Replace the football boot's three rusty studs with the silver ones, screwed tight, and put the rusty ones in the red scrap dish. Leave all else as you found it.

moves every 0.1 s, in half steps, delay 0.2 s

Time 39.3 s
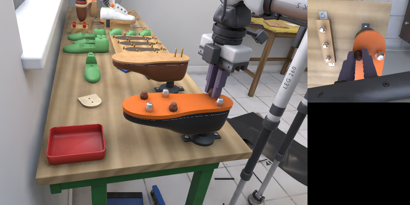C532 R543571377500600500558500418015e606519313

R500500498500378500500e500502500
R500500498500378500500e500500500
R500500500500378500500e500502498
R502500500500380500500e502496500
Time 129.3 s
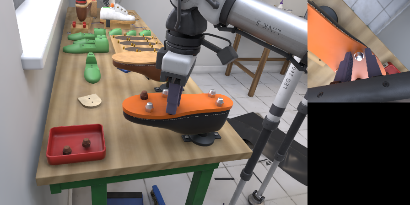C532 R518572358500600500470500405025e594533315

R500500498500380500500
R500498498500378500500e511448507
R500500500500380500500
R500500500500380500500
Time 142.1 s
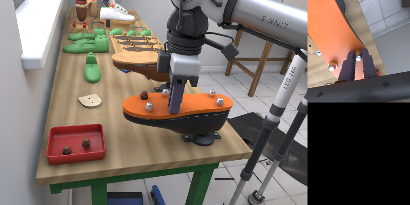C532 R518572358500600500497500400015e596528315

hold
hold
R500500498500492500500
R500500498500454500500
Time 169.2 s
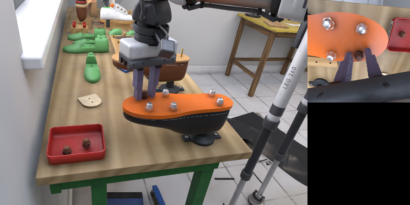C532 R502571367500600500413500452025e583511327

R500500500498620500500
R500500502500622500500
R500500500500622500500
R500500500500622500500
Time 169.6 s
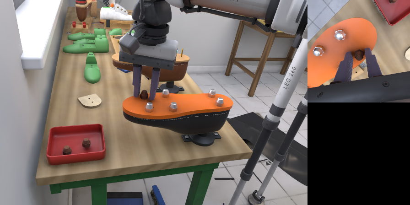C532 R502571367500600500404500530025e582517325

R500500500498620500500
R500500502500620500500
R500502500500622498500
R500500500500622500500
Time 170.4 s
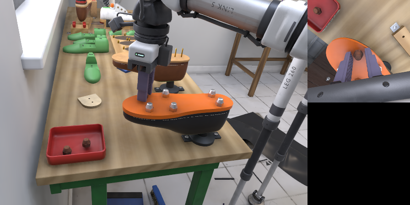C532 R502571367500600500539500592025e580525324

R500500500500622500500
R500500500498622500500
R500502500498622500500e498490502
R500500500500620498500
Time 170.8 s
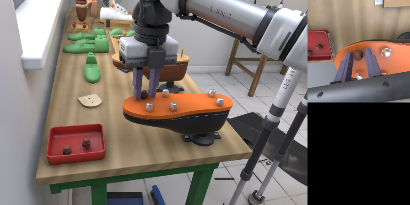C532 R502571367500600500594500533025e579529323

R500498500500620498500
R500500500500622500500
R498502500500622500500
R500500500500616500500e502494500
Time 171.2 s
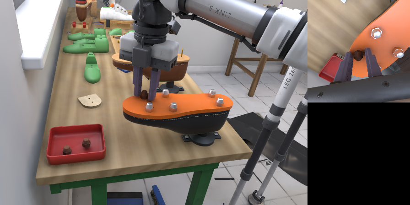C532 R502571367500600500588500453025e579529324

R500500500500594500500e504478501
R500500500500568500482
R500500500500542500500
R500500500500524500500
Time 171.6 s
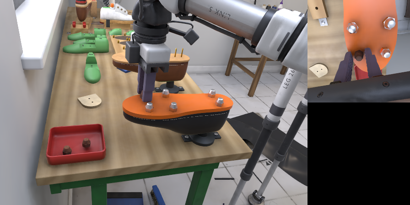C532 R502571367500600500530500405025e579528323

R500500500500510500500
hold
hold
hold
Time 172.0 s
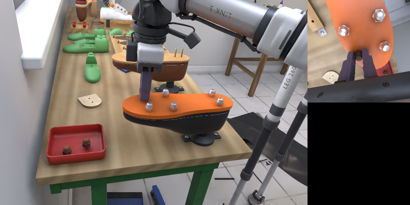C532 R502571367500600500509500400015e579528323

hold
R500500500500454500500
R500500500500408500500
R500500500500382500500
R500500500500380500500
R502500500500378500500
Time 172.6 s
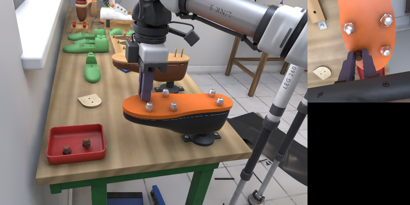C532 R502571367500600500538500407015e579527324

R502500500500378500500
R502500500500378500500
R502500500500378500500
R502500500500378500500
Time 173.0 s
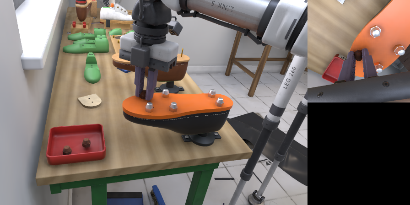C532 R502571368500600500594500465015e580523324

R502500500500380500500
R502500500500380500500
R502500500500378500500
R502500498500378500500
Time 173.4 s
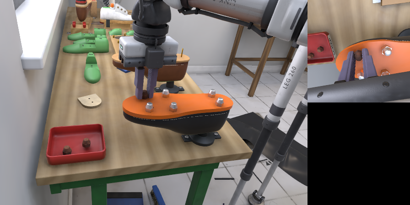C532 R502571368500600500589500546015e581519325

R502500500500378500500e504488501
R502500500500380500500e502494502
R502500500500380500500e504496499
R502500500500378500500e500504498
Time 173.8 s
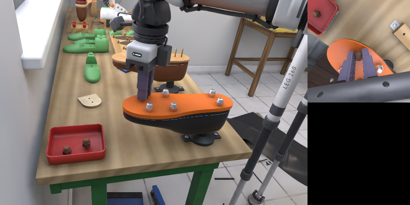C532 R502571368500600500525500597015e582514326

R502500500498378500500
R502500500500378500500e502494502
R502500500500380500500e498504500
R502500500500380500500
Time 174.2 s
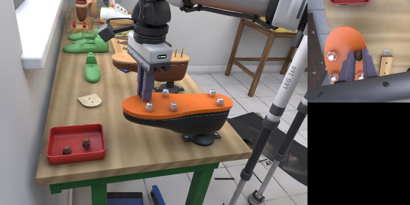C532 R502571368500600500445500584015e582514326

R502500500498378500500e500504498
R502500500498378500500e500506498
R502500500500380500500
R502500500500388500500
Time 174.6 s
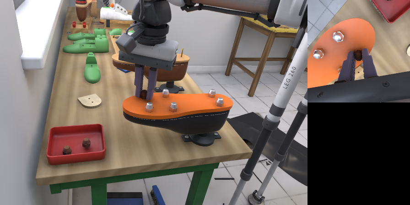C532 R502571368500600500401500516015e582514326

R502500500500400500510
R502500500500436500500
hold
hold
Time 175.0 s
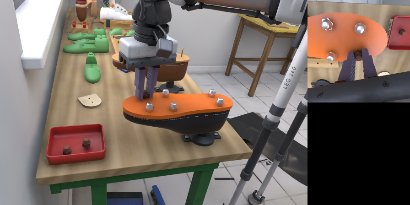C532 R502571368500600500418500443015e583511327

R498500500500508500500
R498500500500546498500
R500500500500590498500
R500500500500616500500e495534489
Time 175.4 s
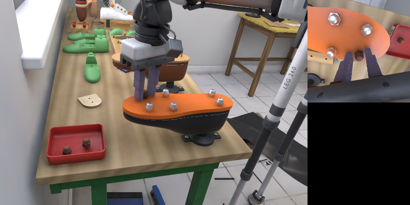C532 R502571368500600500425500434025e583510327

R500500500500620500500
R500500500500622500500
R500500500500622500500
R500500500500622500500
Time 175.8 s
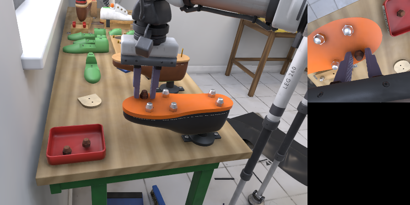C532 R502571367500600500400500498025e582516326

R500500500500620500500
R500500500500620500500
R500500500500620500500
R500502500500622500500
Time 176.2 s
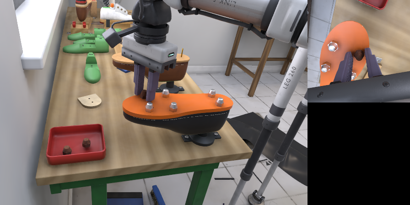C532 R502571367500600500431500573025e581521325

R500500502500622500500
R500500500500622500500e496526497
R500500500500622500500
R500500500500620500500
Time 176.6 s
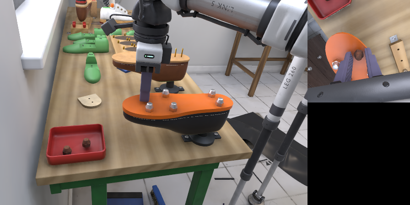C532 R502571368500600500508500600025e580524324

R500500500500620500500
R500500500500622500500
R500500500500622500500e500498500
R500500500500620500500e502484502
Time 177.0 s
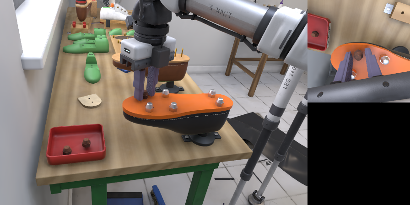C532 R502571367500600500579500561025e579529323

R500500500498620500500
R500500500500622500500
R500500500500622500500
R500500500500620498500
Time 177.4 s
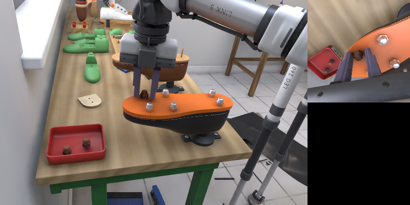C532 R502571367500600500599500483025e579528324

R500500500498616498500e502486502
R498500500500596500500
R500500500500568500482
R500500500500542500500
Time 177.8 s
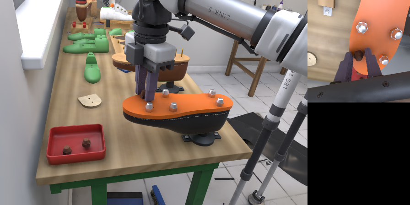C532 R502571368500600500554500416025e579529324

R500500500500524500500
hold
hold
R500500500500500500500
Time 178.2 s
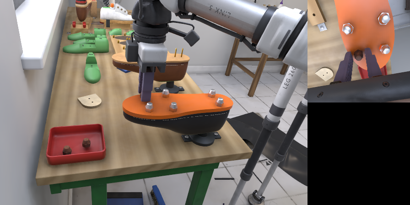C532 R502571367500600500522500402025e579528324

hold
hold
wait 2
R500500500500454500500
R500500500500408500500
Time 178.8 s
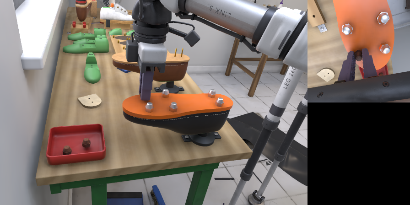C532 R502571367500600500520500402015e579529324

R500500500500380500500
R500500500500380500500
R500500500500378500500
R500500500500378500500
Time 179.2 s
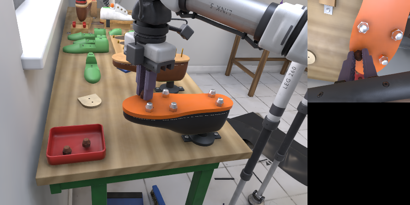C532 R502571368500600500572500431015e579526324

R500500500500378500500
R502500498500380500500
R502500498500380500500
R502500498500378500500
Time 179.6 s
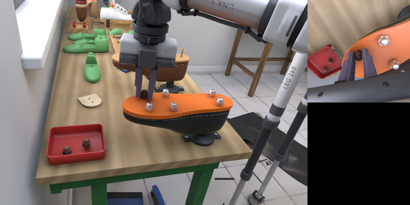C532 R502571368500600500600500507015e580522324

R502500498500378500500
R502500500498378500500
R502500498498378500500
R502500500500380500500e504484503
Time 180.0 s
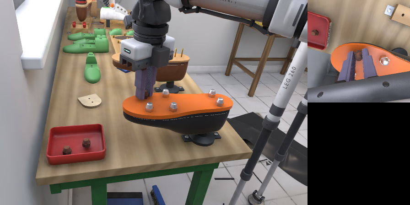C532 R502571368500600500562500579015e581518325

R502500500500380500500e502498500
R502500500500378500500
R502500500500378500500e502498500
R502500500500378500500e502502498
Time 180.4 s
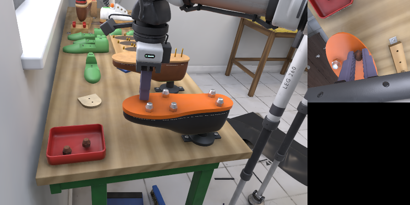C532 R502571368500600500483500599015e582514326

R502500500500380500500
R502500500500380500500e500506498
R502500500498380500500e500506498
R502500500500378500500
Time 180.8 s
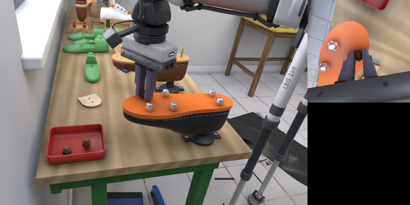C532 R502571367500600500416500554015e582514326

R502500500500378500500e500500500
R502500500500382500500e498502500
R502500500500400500500
R500500500500422500510
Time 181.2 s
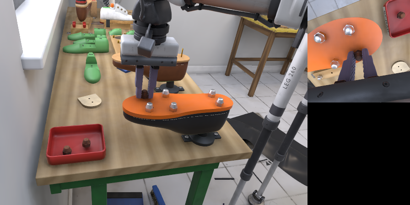C532 R502571367500600500404500474015e582514326

R500500500498456498500
hold
R500500500500498500500
hold
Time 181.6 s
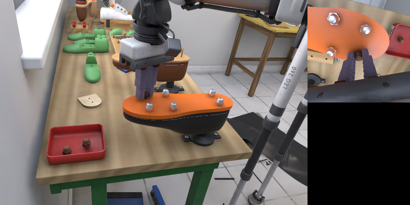C532 R502571368500600500425500434018e582512327

hold
R500500500500508500500
R500500500500544500500
R500500500500584500500
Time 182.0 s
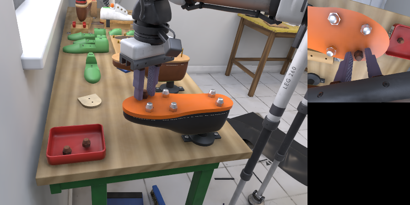C532 R502571367500600500425500434025e582512327

R500500500500610500500
R500500500500614500500e493534491
R500500500500614500500
R500502500500614500500
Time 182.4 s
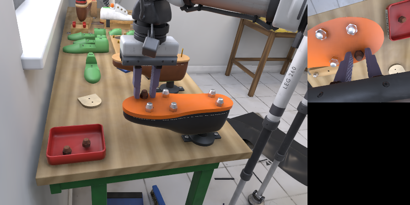C532 R502571367500600500401500485025e582515326

R500502500498616500500
R500500502498616500500
R500500502500616500500
R500500500500614500500
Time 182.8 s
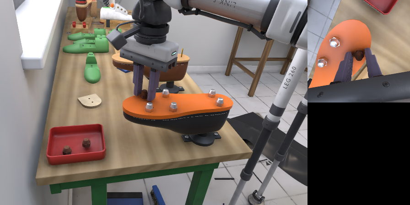C532 R502571367500600500420500560025e581521324

R500500500500614500500
R500500500500614500500
R500500500500616498500
R500500500500616500500
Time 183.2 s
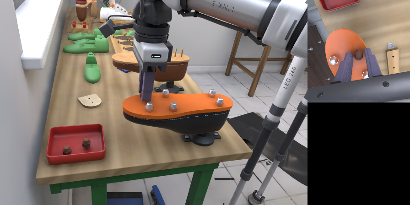C532 R502571368500600500486500599025e580524324

R500500500500614500500e494522499
R500500500500614500500
R500500500500614500500
R500500500500616500500e500490502
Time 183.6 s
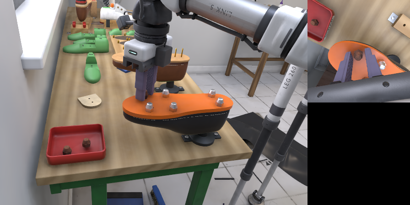C532 R502571367500600500560500580025e579528323

R500500500500616500500
R500498500498610500500
R500500500500590500500
R500502500500566500482
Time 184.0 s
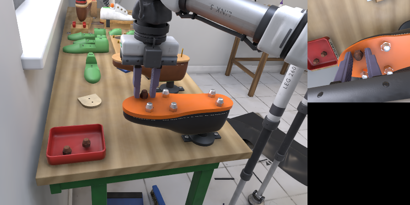C532 R502571368500600500599500513025e579528324

R500502500500542500500
R500500500500524500500
R500498500500510500500
hold
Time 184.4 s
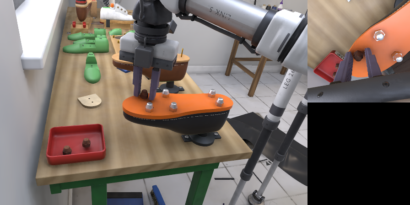C532 R502571368500600500596500471025e579530323

hold
hold
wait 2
R500500500500456500500
R500500500500410500500
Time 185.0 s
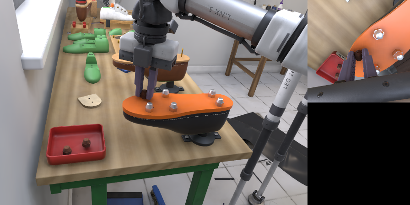C532 R502571368500600500595501469015e579530323

R502500500500382500500
R502500500500382500500
R502500500500382500500
R502500500500382500500
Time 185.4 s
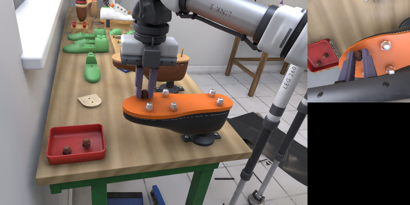C532 R502571368499600500596501527015e579528324

R502500500500380500500
R502500500500380500500
R502500500500382500500
R502500500500382500500
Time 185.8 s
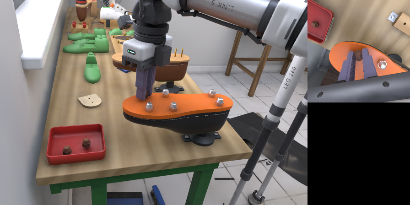C532 R502571368500600500546500589015e580524324

R502500500500382500500
R502500500500380500500
R502500500500380500500
R502500500500382500500
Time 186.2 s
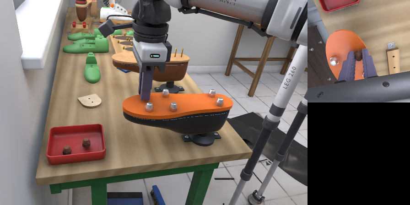C532 R502571367500600500467500595015e581519325

R502500500500382502500
R502500500500382502500e504496499
R502500500500382500500e502504498
R502500500500384500500
